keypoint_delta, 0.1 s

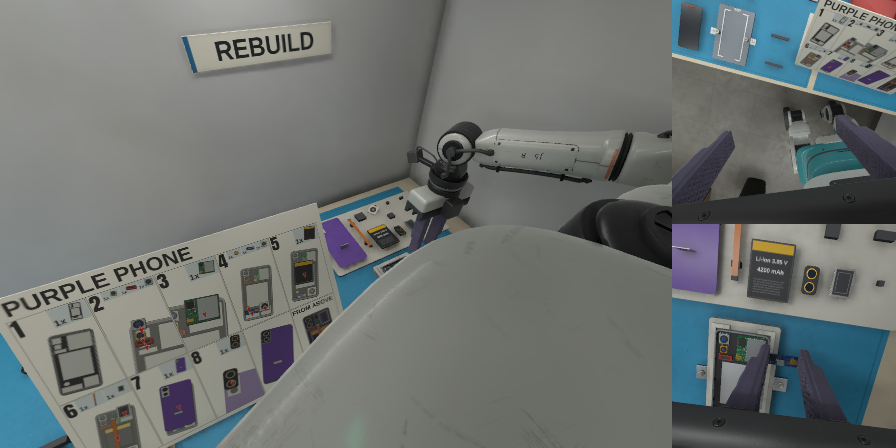R 201 501 448, -5 100 -1, 88 5 47, 35. L -312 53 -57, 0 100 0, 63 0 78, 128. Base. Head -51 44. Camera 563, 0 69 72, 100 0 0

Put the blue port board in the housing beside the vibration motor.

R499501439500499497492501492 L500500500500500500500500500 B500500500
